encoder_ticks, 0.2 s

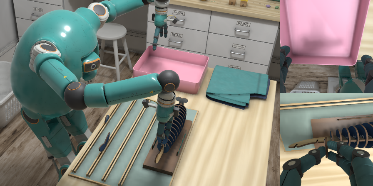R joints 96 66 -54 68 92 -105 -65, 584 -341 157, -2 6 -100, 2 100 6, 0, tips 0 -7 145, 12 8 146, -12 7 146. L joints 77 85 -27 124 -72 110 -28, 373 287 189, 1 0 -100, 0 -100 0, 126, tips 0 75 145, 12 -74 147, -12 -74 147. Torso joints 438. Base. Camera 830 -1384 1062, -25 78 -57, 94 33 4
3139,2802,1430,2817,3092,854,1310,0,0,-7,145,12,8,146,-12,7,146,2924,3010,1737,3456,1233,3300,1734,126,0,75,145,12,-74,147,-12,-74,147,438,0,0,2048

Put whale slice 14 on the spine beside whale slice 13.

3136,2798,1427,2811,3084,864,1287,0,0,14,133,12,-7,139,-12,-10,138,2923,3011,1737,3456,1234,3299,1733,126,0,75,145,12,-74,147,-12,-74,147,438,0,0,2048
